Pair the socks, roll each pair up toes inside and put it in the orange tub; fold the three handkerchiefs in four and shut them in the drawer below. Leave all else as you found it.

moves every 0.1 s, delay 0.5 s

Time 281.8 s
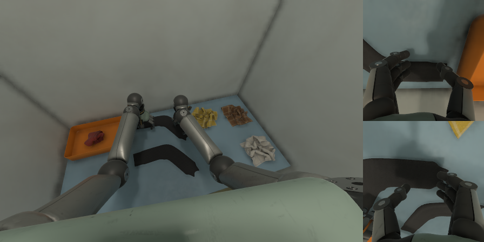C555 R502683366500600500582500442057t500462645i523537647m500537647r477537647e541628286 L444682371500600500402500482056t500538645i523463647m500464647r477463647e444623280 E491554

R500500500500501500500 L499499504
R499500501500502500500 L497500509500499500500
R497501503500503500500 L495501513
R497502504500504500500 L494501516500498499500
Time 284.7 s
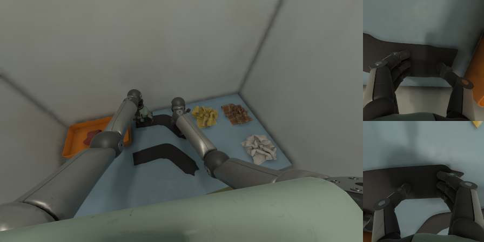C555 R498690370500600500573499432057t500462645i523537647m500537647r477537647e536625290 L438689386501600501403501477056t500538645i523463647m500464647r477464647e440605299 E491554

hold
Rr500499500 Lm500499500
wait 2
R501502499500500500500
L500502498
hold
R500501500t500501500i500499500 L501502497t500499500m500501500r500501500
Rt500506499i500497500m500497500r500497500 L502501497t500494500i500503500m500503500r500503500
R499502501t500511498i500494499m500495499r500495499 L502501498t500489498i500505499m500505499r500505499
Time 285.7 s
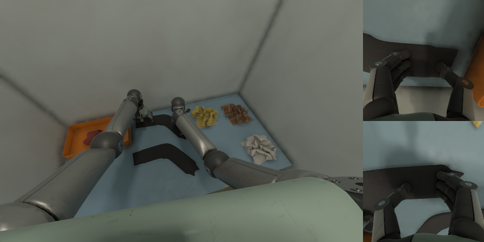C555 R498690370501600499573499432057t500462645i523536646m500536646r477536646e536625290 L438689386501600501403501477057t500538645i523464647m500464646r477464647e440605299 E491554

R499501501t500513498i500493499m500493499r500493499 L503502498t500487498i500507499m500506499r500507499
R499501501t500511498i500493499m500493499r500493499 L503502498t500488498i500507499m500507499r500507499
R499501501t500509499i500494500m500493500r500493500 L503501498t500490499i500507500m500507500r500507500
R499501500t500508499i500494500m500493500r500493500 Lt500492499i500507500m500507500r500507500
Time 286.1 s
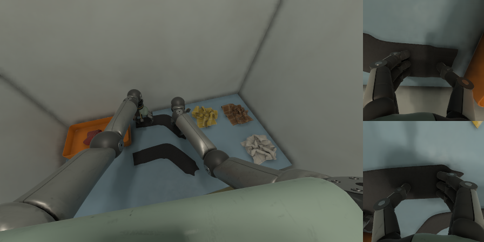C555 R498690371501600499573498432057t500462645i523536646m500536646r477536646e536624291 L438689386501600501403501477056t500538645i523464647m500464646r477464646e440605299 E491554

R499501500i500495500 L502501497i500506500r500506500
R499502501t500506499i500494500m500494500r500495500 L502501497t500495500i500506500m500505500r500506500
R499502501t500503500i500496500m500496500 L503501497t500498500i500504500r500504500
R499501500i500497500r500497500 L503501498m500503500
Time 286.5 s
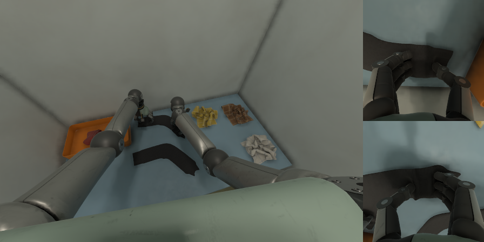C555 R498690371501600499573499432041t500472643i523530646m500531645r477531645e535624291 L439689387501600501403501477041t500528643i523469646m500469645r477469646e441604299 E491554

R498501500t500500501r500498501 L502502498t500501501
R498502501t500502500i500498500m500498500r500497500 L502502498t500500501i500502501r500502501
R499502501 L503502497m500501501
R499502501t500505499i500496500m500496500r500496500 L503502498t500497500i500502500m500502500r500502500
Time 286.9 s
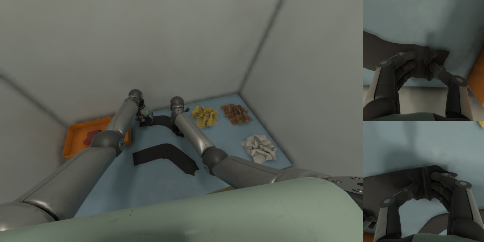C555 R497690372501600499573499432026t500480642i523524645m500524645r477524645e534623292 L440689387501600501403501477026t500520642i523476646m500476645r477476646e441604299 E491554

R499501501t500506499i500496500m500496500r500496500 L503502498t500493498i500504499m500505500r500504499
R499501501t500506499i500496500m500496500r500496500 L503501497t500492498i500504499r500504499
R499502501t500506499i500496500m500496500r500496500 L503501497t500493498m500504499
R499502500t500505499i500496500m500496500r500496500 L503501497t500494499i500503500m500504500r500503500
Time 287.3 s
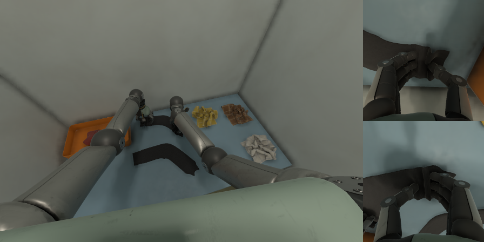C555 R496691372501600499573499432024t500480643i523522645m500522645r477522645e533622293 L441689387501600501403501477024t500520643i523479646m500478645r477478645e441603300 E491554

R499501500t500504499i500496500m500496500r500496500 L503501497i500503500r500503500
R499501501t500504499i500496500m500496500r500496500 L502501498t500496499i500503500m500503500r500503500
R499502501t500504499 L502501498i500503500m500503500r500503500
R499502501t500504499i500497500m500497500r500497500 L502501497t500497499
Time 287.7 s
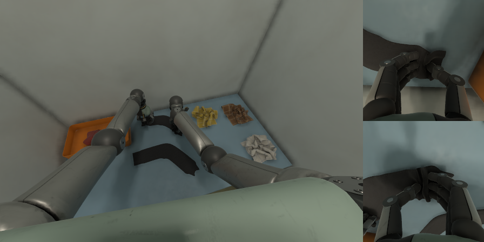C555 R496691373501600499573499432014t500486642i523517645m500517645r477517645e533622293 L442689387501600501403501477014t500515642i523483645m500483645r477483645e442603300 E491554

R499501501 L503501497t500497499i500502500m500502500r500502500
R499501500t500503500i500498500m500497500r500498500 Li500502500m500502500r500502500
R499501500i500498500r500498500 L503502497t500497499
R499502500t500503500i500498500m500497500r500498500 L503501497
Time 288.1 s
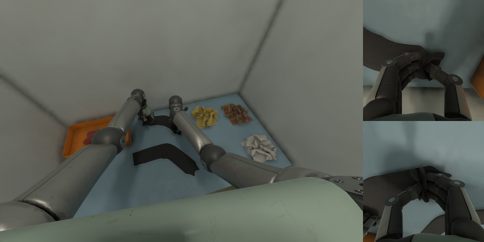C555 R495691374501600499573499432006t500490641i523513645m500513645r477513645e532621294 L443689388501600501403501477006t500511641i523487645m500487645r477487644e443602301 E491554

R499502501t500504499i500498500m500496500r500498500 L503501497
R499502501i500498500r500498500 L503501498t500496500r500500501
R499502501t500504499i500498500m500495499r500497500 L504501498i500500501
R499502500i500498500 Lm500502500
